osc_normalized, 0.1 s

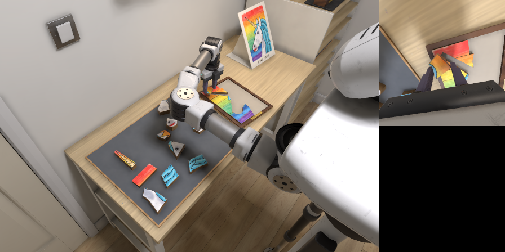R 750 -297 65, 0 0 -100, -18 -98 0, 42. Base. Camera 188 458 842, 45 -49 -74, -74 -67 0

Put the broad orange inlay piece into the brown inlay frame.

[-0.031, -0.124, -0.002, 0.000, 0.001, 0.224, 0.42, 0.000, 0.000, 0.000]
